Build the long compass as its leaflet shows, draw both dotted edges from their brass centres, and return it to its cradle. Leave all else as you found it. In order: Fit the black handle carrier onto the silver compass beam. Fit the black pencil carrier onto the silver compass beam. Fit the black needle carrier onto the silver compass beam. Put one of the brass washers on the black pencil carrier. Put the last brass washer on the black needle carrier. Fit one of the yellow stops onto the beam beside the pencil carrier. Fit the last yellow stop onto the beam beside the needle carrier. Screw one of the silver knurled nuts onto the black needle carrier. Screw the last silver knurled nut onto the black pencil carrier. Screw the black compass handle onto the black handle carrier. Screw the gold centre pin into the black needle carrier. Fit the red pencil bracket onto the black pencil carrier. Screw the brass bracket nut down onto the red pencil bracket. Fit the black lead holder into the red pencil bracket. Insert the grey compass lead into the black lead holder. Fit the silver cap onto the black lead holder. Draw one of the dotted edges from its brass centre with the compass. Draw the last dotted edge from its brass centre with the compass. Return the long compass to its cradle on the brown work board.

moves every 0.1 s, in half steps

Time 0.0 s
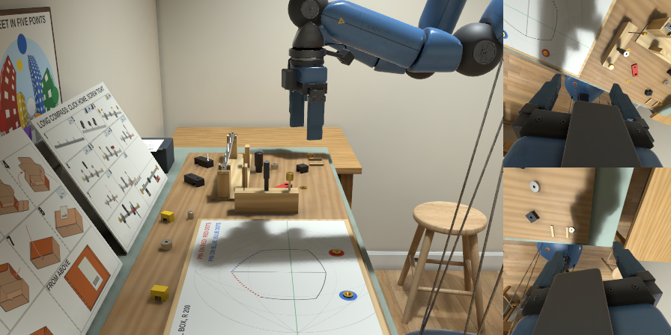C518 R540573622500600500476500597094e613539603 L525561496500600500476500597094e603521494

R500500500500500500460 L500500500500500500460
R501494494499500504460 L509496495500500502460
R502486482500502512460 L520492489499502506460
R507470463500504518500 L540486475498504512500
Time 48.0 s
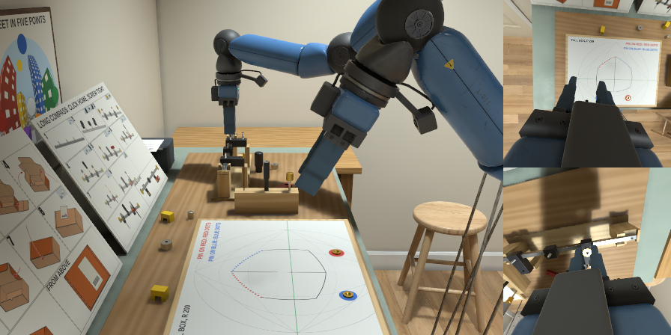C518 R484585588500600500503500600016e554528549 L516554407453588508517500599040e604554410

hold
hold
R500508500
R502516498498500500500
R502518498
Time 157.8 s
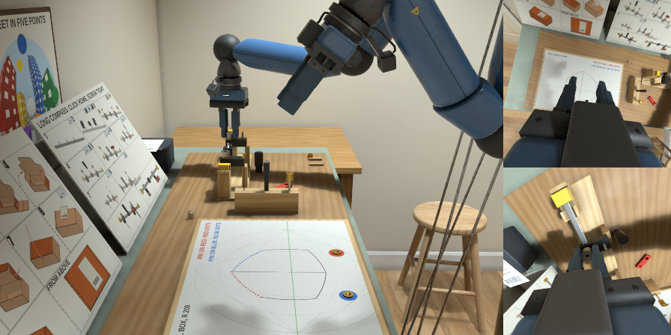C518 R484588588501600500594499465021e561532570 L511536443441581502503500600040e600547450

R500500500500616500500
R500500500500616500500
R500500500500616500500
R500500500500616500500
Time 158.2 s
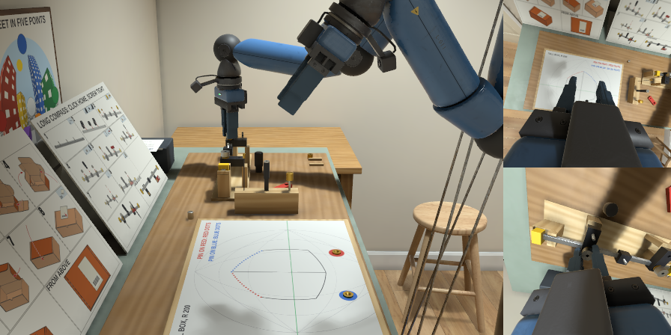C518 R484588588500600500533500406021e561532570 L511536443441581502503500600040e600547450

R500500500500590500500
R500500500500544500500
hold
hold
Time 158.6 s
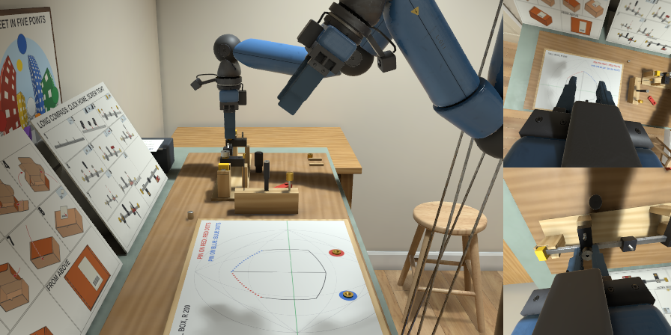C518 R484588588500600500503500400021e561532570 L511536443441581502503500600040e600547450

R500500500500500502510
R500500500500500502506
R500500500500500500500
hold
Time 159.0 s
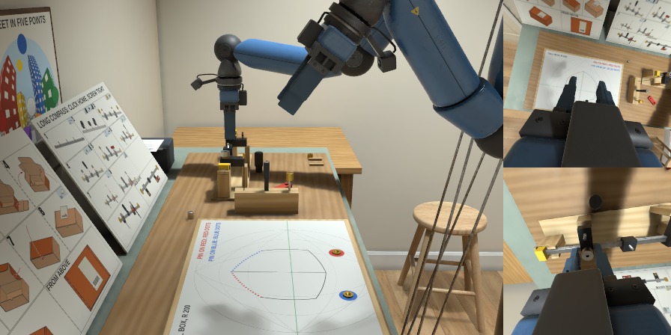C518 R484588588500600500503500400031e562532570 L511536443441581502503500600040e600547450

R500498500500492500500
R500498500500454500500
R502498500500412500500
R502498500500392500500
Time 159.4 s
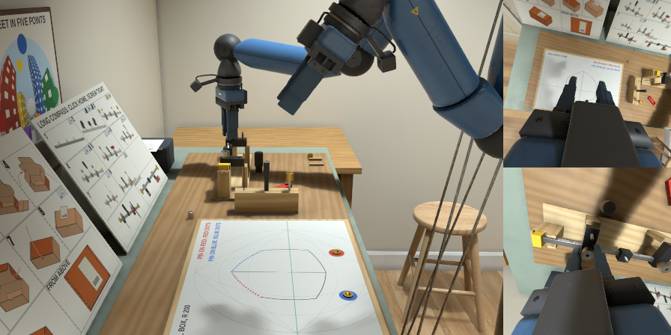C518 R484588588500600500546500411027e562532570 L511536443441581502503500600040e600547450

R500500500500388500500
R500500500500388500500
R500500500500390500500
R500500500500390500500
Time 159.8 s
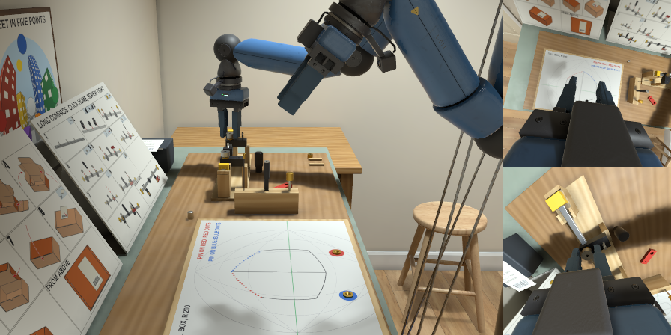C518 R484588588500600500597500476027e562532570 L511536443441581502503500600040e600547450

R500500500500390500500
R500498500500388500500
R500498500500388500500
R500498500500390500500
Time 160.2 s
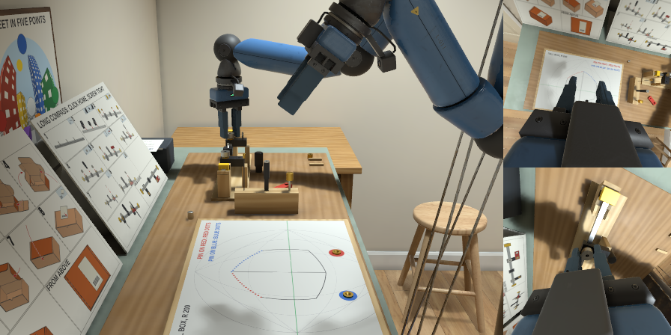C518 R484588588500600500582500557027e562532570 L511536443441581502503500600040e600547450

R500500500500390500500
R502500500500388500500
R502500500500388500500
R500500500500390500500
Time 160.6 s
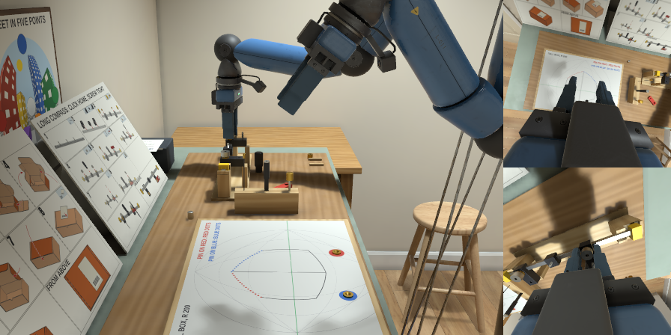C518 R484588588500600500512500599027e562532570 L511536443441581502503500600040e600547450

R500500500500390500500
R500498500500388500500
R500498500502388500500
R500500500502390500500
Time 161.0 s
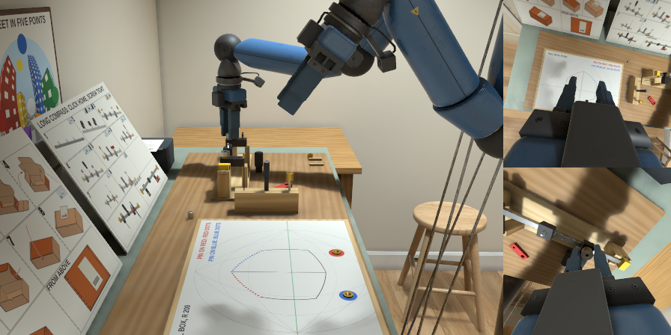C518 R484588588500600500434499575027e562532570 L511536443441581502503500600040e600547450

R500500498500390500500
R500500498500390500500
R500500500500388500500
R502500500500388500500
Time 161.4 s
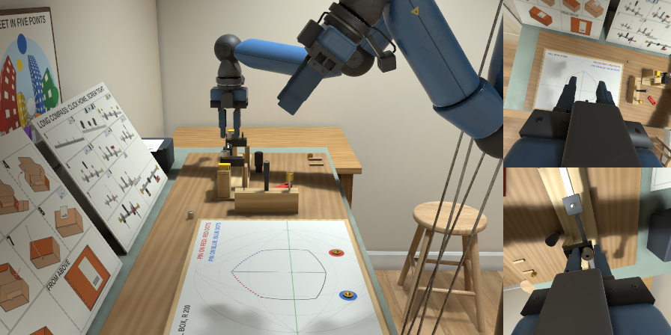C518 R484588588500600500400500500027e562532570 L511536443441581502503500600040e600547450

R502498500500398500474
R500498500500436500500
R500500500500478500500
R500500500
